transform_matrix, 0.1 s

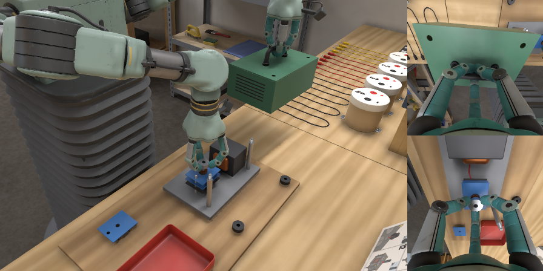R 502 6 111, 0 0 -100, 87 -49 0, 20, tips 0 -18 146, 17 9 146, -15 9 146. L 501 316 295, 0 0 -100, 50 -86 0, 0, tips 0 4 146, 5 -5 146, -5 -4 147. Base. Camera 869 -458 632, -50 63 -60, 77 63 2
right matrix: 0.486 0.874 0.003 0.502 0.874 -0.486 -0.002 0.006 -0.001 0.004 -1.000 0.111; gripper: 0.020; thumb: 0.000 -0.018 0.146; index: 0.017 0.009 0.146; middle: -0.015 0.009 0.146
left matrix: 0.864 0.503 0.001 0.501 0.503 -0.864 0.000 0.316 0.000 0.001 -1.000 0.295; gripper: 0.000; thumb: 0.000 0.004 0.146; index: 0.005 -0.005 0.146; middle: -0.005 -0.004 0.147
base: 0.000 0.000 0.000

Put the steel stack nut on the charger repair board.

right matrix: 0.517 0.856 0.003 0.502 0.856 -0.517 -0.002 0.006 0.000 0.003 -1.000 0.114; gripper: 0.005; thumb: 0.000 -0.003 0.139; index: -0.002 -0.003 0.135; middle: 0.005 0.000 0.134
left matrix: 0.864 0.503 0.000 0.501 0.503 -0.864 -0.001 0.316 0.000 0.001 -1.000 0.296; gripper: 0.048; thumb: 0.000 -0.026 0.123; index: -0.030 0.017 0.111; middle: 0.031 0.018 0.110
